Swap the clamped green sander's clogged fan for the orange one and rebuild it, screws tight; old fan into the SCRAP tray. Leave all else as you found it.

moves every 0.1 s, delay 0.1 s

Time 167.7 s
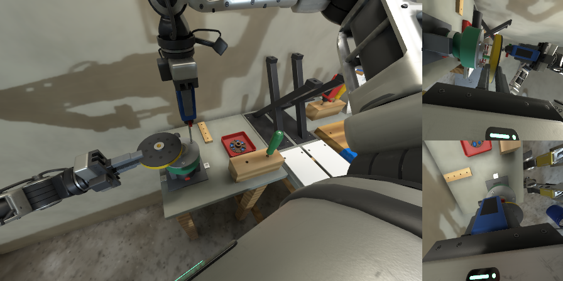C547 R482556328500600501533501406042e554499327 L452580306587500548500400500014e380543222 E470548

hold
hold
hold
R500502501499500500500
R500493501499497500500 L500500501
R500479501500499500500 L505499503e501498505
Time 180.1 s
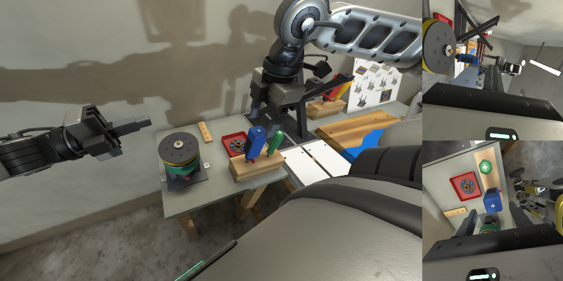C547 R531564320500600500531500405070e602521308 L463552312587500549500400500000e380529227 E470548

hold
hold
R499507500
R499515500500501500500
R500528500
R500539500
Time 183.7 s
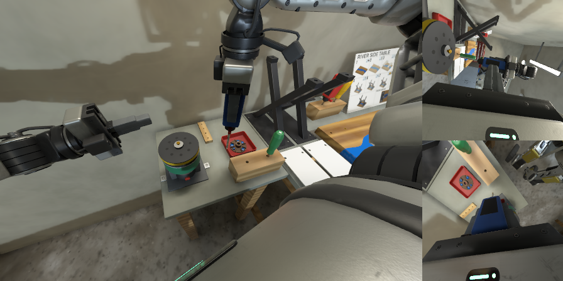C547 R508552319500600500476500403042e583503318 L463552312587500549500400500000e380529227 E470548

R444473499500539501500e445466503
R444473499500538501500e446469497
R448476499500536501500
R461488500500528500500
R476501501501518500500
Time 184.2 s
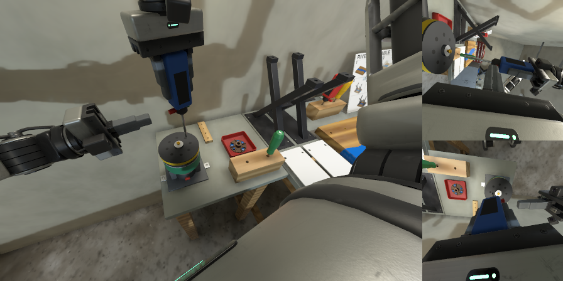C547 R478539317500600500419500441042e553485319 L463552312587500549500400500000e380529227 E470548

R489510501500509501500
R496512500500503501500
R500508500500501500500
R500502500
hold
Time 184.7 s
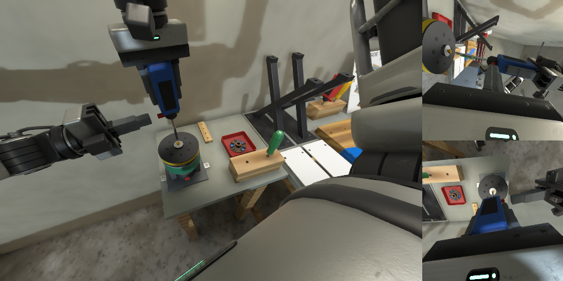C547 R474543317500600500412500452042e546485319 L463552312587500549500400500000e380529227 E470548

hold
R500502500
R500505500
R500507500
R500507500
R500506500
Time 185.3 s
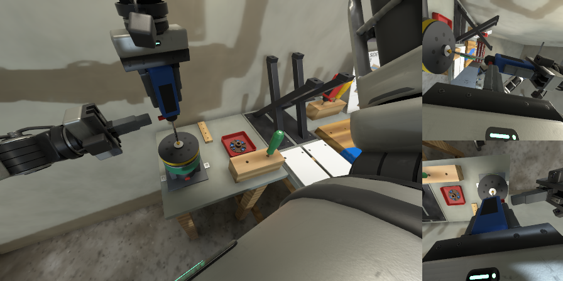C547 R473545318500600500412500452042e546486319 L463552312587500549500400500000e380529227 E470548

R500506500
R500507500
hold
hold
hold
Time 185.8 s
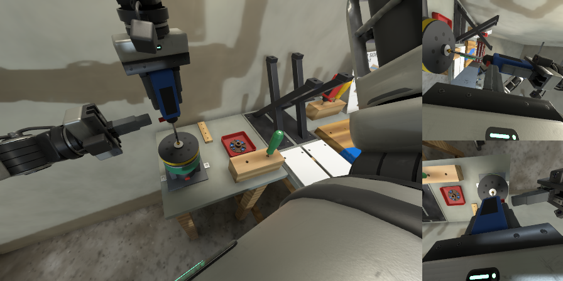C547 R473546318500600500412500452042e545486320 L463552313587500549500400500000e380529227 E470548

hold
hold
R500507501
R500508501
hold
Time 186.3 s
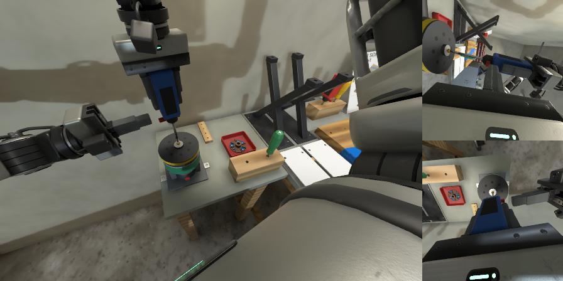C547 R473546318500600500412500452042e545486320 L463552313587500549500400500000e380529227 E470548

R500508501
R500509501
hold
R500509500
hold
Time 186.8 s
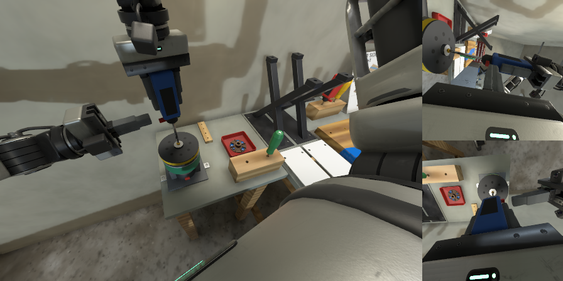C547 R473547318500600500412500452042e545486320 L463552313587500549500400500000e380529227 E470548

R500510501
R500510501
R500510501
hold
hold
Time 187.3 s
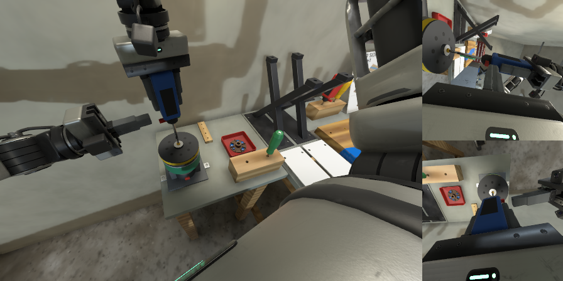C547 R473547318500600500412500452042e545486320 L463552313587500549500400500000e380529227 E470548

hold
hold
hold
hold
hold
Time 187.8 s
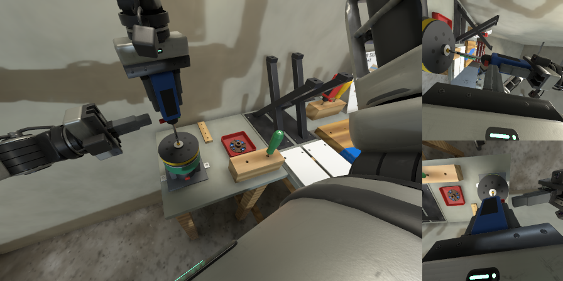C547 R473547318500600500413500451042e545486320 L463552313587500549500400500000e380529227 E470548

hold
hold
R500508501
hold
hold
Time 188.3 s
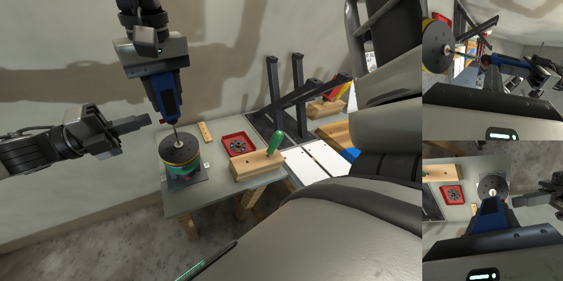C547 R473547318500600501414501450042e545486320 L463552313587500549500400500000e380529227 E470548

hold
hold
R500501501500500500500
R500494501500498500500
R500488500500500500500 L505500502
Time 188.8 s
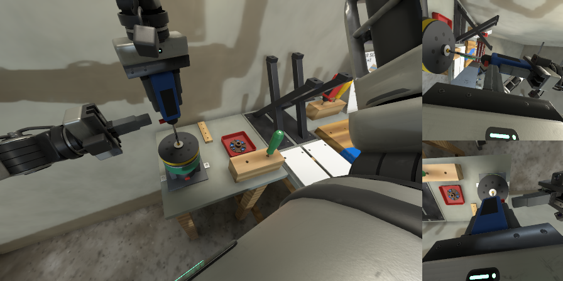C547 R473547317500600500414500449042e545486320 L463552312587500549500400500000e380529227 E470548

R500485499500503501500 L510499502
R501491499500503500500 L511500503
R500497500 L508501504
L506501504
L505500502
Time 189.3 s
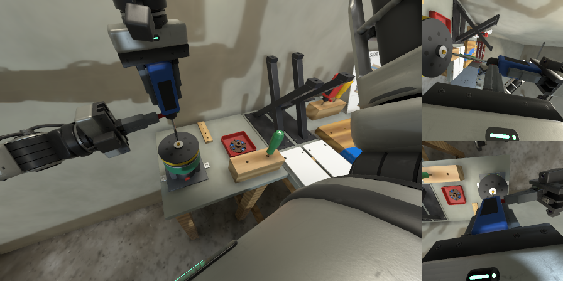C547 R474543318500600500412501452042e546485319 L467552314587500549500400500000e381530230 E470548

L504499501
R500498500 L501500500500500500540
R501494500 L495501498500500500540
R503489500500498500500 L489501494500500500540
R510490500500493500500e511497497 L479500488500500500540
